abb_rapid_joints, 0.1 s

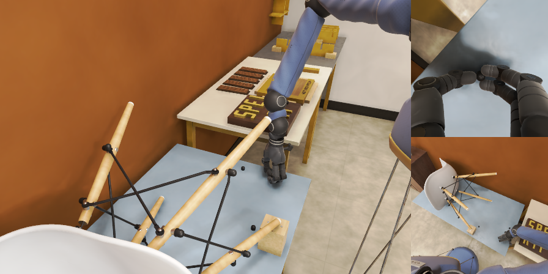R joints 77 83 -135 116 -35 -24 6, 333 -571 7, 0 1 -100, -26 97 1, 6, tips 0 -17 158, 15 12 160, -15 11 160. Torso joints 755. Base. Camera 686 528 889, -5 -86 -51, -100 6 0
MoveAbsJ [76.6,83.4,-134.6,116.3,-35.1,-23.6,6.0], vmax, fine, tool0;
g_MoveTo 5.7;
Set_thumb [0.0,-16.8,157.9];
Set_index [15.2,12.1,159.7];
Set_middle [-15.2,10.7,159.8];
Set_torso [755.2];
Set_base [0.0,0.0,0.0];

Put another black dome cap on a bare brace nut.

MoveAbsJ [72.2,85.4,-127.6,117.6,-38.1,-23.8,5.9], vmax, fine, tool0;
g_MoveTo 2.2;
Set_thumb [0.0,-15.5,157.5];
Set_index [15.2,10.6,159.0];
Set_middle [-15.2,10.2,159.4];
Set_base [0.0,-0.1,0.0];
